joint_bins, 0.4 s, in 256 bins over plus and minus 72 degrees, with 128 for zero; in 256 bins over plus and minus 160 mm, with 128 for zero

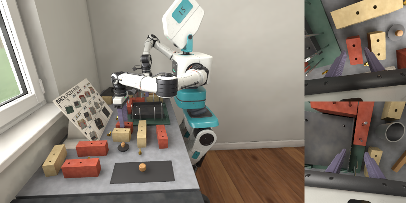R joints 128 25 -117 121 -64 67 83, 340 -80 110, 0 0 -100, -1 -100 0, 59. L joints 96 53 -96 99 94 -89 37, 475 275 66, 0 0 -100, 15 99 0, 59. Torso joints 356. Base. Camera 321 1106 521, -1 -93 -37, -100 3 -3

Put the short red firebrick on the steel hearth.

128 128 128 128 128 128 128 117 126 128 127 128 126 130 128 117 128 128 128 128
